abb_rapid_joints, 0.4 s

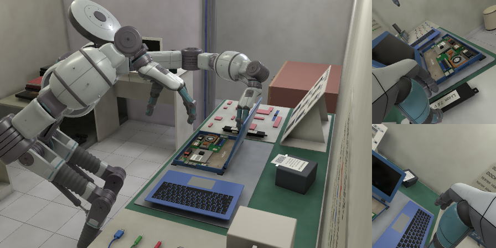R joints 137 92 -64 118 -97 94 -143, 560 -536 311, 1 0 -100, 97 -25 1, 119, tips 21 -14 152, 30 130 154, 6 130 155. L joints 124 23 -86 70 122 -74 -65, 824 -41 56, -1 -5 -100, 29 95 -5, 39, tips 21 -29 153, 33 -88 154, 9 -88 155. Torso joints 278. Base. Camera 717 -1581 754, -9 91 -41, 100 10 -1
T_ROB_R: MoveAbsJ [137.2,91.9,-63.6,118.0,-96.7,94.1,-142.7], vmax, fine, tool0;
T_ROB_R: g_MoveTo 119.0;
T_ROB_R: Set_thumb [21.3,-13.6,151.9];
T_ROB_R: Set_index [29.9,129.6,153.6];
T_ROB_R: Set_middle [5.8,130.3,154.5];
T_ROB_L: MoveAbsJ [124.3,23.5,-85.6,70.2,122.4,-73.9,-64.9], vmax, fine, tool0;
T_ROB_L: g_MoveTo 38.9;
T_ROB_L: Set_thumb [21.4,-28.5,152.8];
T_ROB_L: Set_index [33.3,-88.1,154.3];
T_ROB_L: Set_middle [8.9,-87.5,154.9];
Set_torso [278.3];
Set_base [0.0,0.0,0.0];

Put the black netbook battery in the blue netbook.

T_ROB_R: Set_thumb [21.2,-13.5,151.9];
T_ROB_L: MoveAbsJ [123.7,23.1,-85.5,69.8,122.1,-73.9,-65.6], vmax, fine, tool0;
T_ROB_L: g_MoveTo 39.7;
T_ROB_L: Set_thumb [21.5,-27.9,152.7];
T_ROB_L: Set_index [33.3,-88.1,154.7];
T_ROB_L: Set_middle [8.8,-87.8,155.0];
